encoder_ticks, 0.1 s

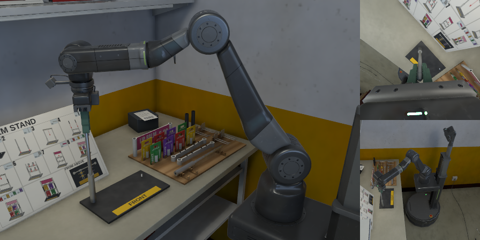R joints -37 41 54 0 85 169, 578 308 285, 0 0 -100, 74 -68 0, 12. Torso joints 467. Base. Camera -225 886 708, 56 -73 -38, -79 -61 1
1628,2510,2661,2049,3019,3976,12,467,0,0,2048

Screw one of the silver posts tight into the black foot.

1628,2514,2652,2049,3024,3976,27,467,0,0,2048
